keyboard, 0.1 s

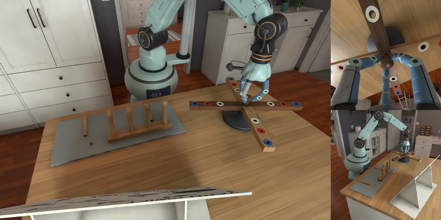R 315 401 575, 0 100 0, 72 0 69, 26, tips 0 -20 145, 20 10 145, -19 11 145. Base. Camera 515, 0 63 78, 100 0 0

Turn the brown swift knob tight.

> e12 x15
